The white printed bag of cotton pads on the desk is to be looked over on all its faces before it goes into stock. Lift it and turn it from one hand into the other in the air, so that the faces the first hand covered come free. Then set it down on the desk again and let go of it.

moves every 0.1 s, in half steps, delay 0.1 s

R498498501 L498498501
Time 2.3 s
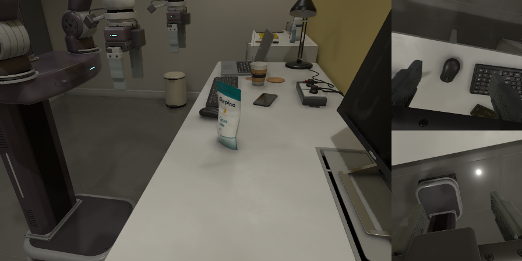C527 R457554417500600500479499402094e402459436 L482552513499600500520500598094e424461530

L513508498497500492500
L534520492494502482500
L559532486492504469500
L583540480490504457500
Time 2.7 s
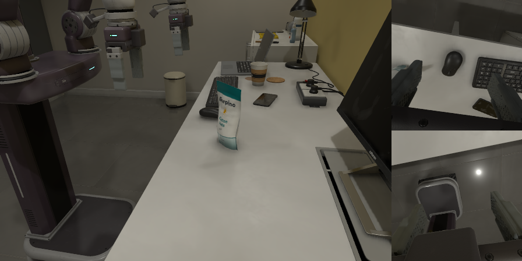C527 R457554417500600500479499402094e402459436 L489557511511599496522501598094e426463530

L598540477487506450500
L600532477486506445500
L597520480487504442500
L593510480486502441500
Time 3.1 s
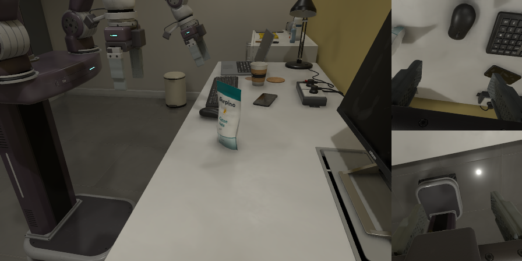C527 R457554417500600500479499402094e402459436 L511565507547588487526500597094e432469528

L586502478484502442500
L579494476484504442500
L558496461483516448500
L532502439484532455500
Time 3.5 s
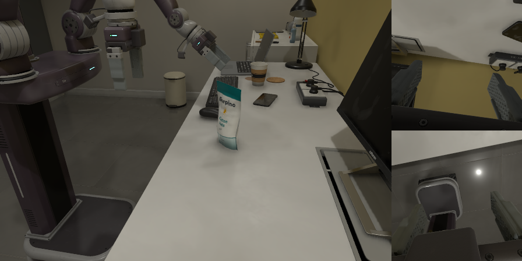C527 R457554417500600500479499402094e402459436 L528565501576560475531500595094e439477527

L501512422485544464500
L477520412486552475500
L455530414488554484500
L442538419490556490500
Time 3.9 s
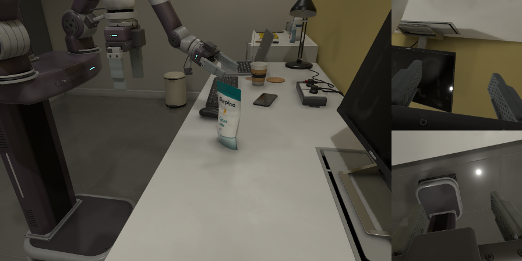C527 R457554417500600500479499402094e402459436 L525570483571542444562500579094e446487525

L438542434492552493500
L439542448495544496500
L446534465499534498500
L460524477499526498500
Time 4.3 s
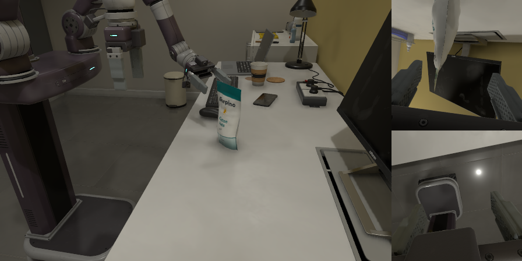C527 R457554417500600500479499402094e402459436 L513578471551538423583500555094e450496525

L476512488499516498500
L489504496
hold
hold
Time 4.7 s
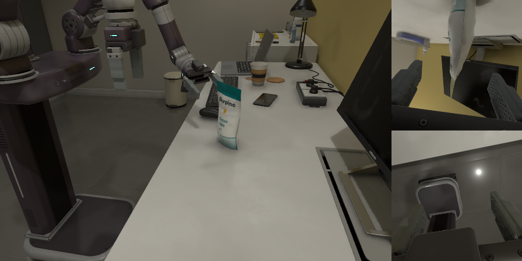C527 R457554417500600500479499402094e402459436 L510580469546537419587499549094e451497525

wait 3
L497498502
hold
hold
L500500497
L510518477
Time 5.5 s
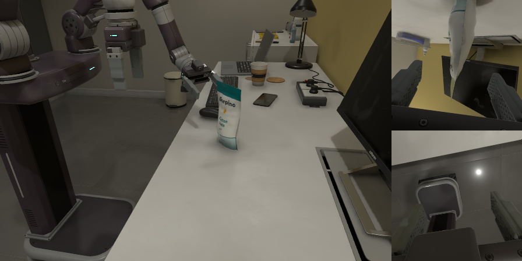C527 R457554417500600500479499402094e402459436 L510580470546537419587499550094e451498525

L524540455
L535554434501500502500
L542558423
L538548427
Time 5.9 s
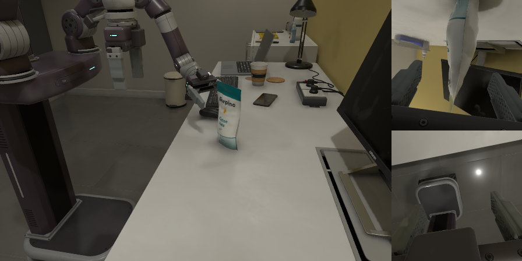C527 R457554417500600499479499402094e402459436 L516589458545538419587500549094e455511516

L528534441
L518518464
L510508480500498500460
L504500492498500501460
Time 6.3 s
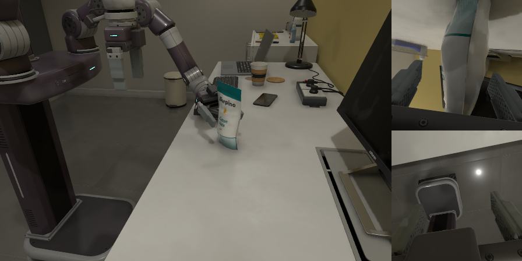C527 R457554417500600500479499402094e402459436 L522596447545538419587500549094e456520511

L502498499500500500460
L500498503500500500469
hold
hold
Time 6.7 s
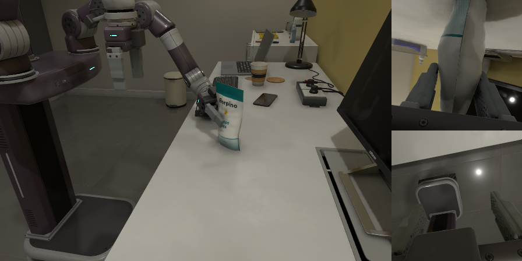C527 R457554417500600500479500402094e402459436 L523596447545538419587501549047e456521511

hold
hold
hold
hold
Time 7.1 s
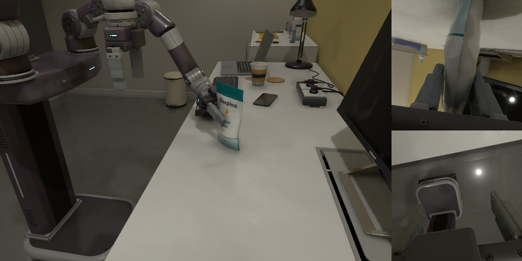C527 R457554417500600500479499402094e402459436 L523596447545538419587501549036e456521511

hold
R523502488496504488500 L497472502
R548504471491510474500 L495438504502504496500
R572498456487514460500 L498400507506512485500
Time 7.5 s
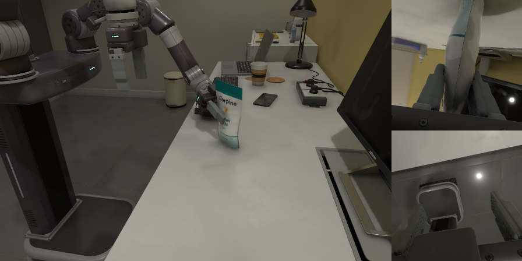C527 R463555414508600497476499403094e402459435 L522591447545538419588500548035e455515512

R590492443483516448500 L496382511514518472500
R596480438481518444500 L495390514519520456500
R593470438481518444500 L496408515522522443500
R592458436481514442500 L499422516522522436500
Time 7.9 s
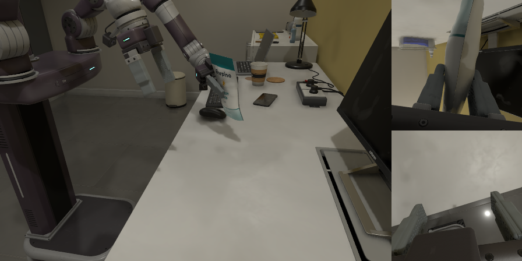C527 R483552401543588482464499407094e404461433 L522569450544536418588468534035e451498516

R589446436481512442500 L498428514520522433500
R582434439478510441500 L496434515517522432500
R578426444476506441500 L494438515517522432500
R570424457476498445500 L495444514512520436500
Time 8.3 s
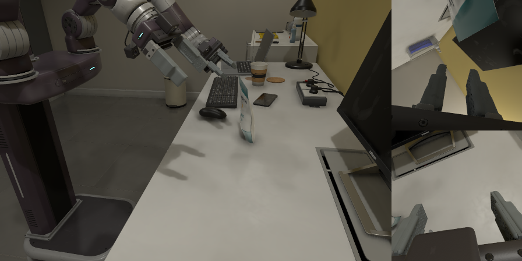C527 R502539389574559468458503409094e407464430 L521555453546525415564425513030e448492519

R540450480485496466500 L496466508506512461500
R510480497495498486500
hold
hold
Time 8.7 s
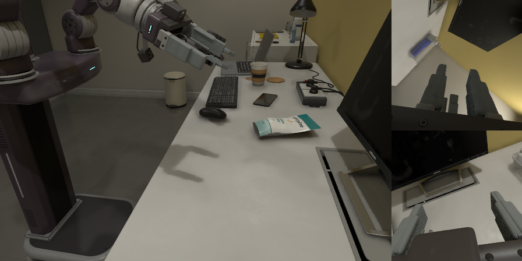C527 R507533386582546466460503408094e408465429 L521551453545519413551414507030e447492521

L498498501500500500500
hold
L501498502496494511540
L505496504484484529540
L512494506473474550540
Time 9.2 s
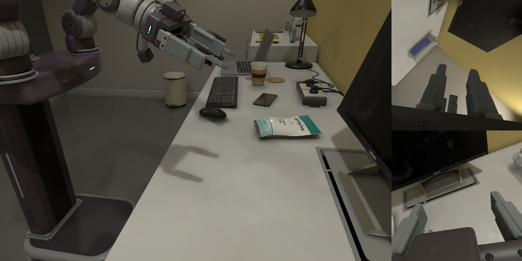C527 R507533386582546466460503408094e408465429 L522551454547520414556418512051e447491520

L516494508464464565528
L519494508457458572500
L519496508451458572500
L519494508447456570500
